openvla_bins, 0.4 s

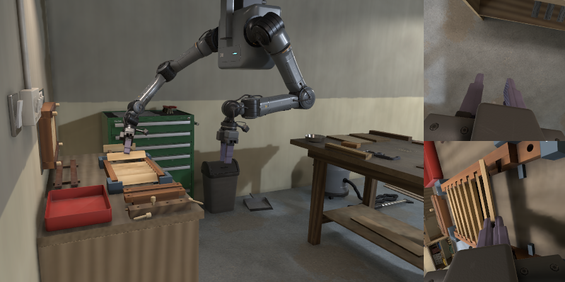R -431 58 1618, 5 82 -58, -30 56 77, 5. L 57 75 1313, -10 99 12, -39 -15 91, 35. Base. Camera 458, 2 -98 -20

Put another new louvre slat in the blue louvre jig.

135 149 116 128 130 128 0 128 128 128 128 128 128 94 128 128 128
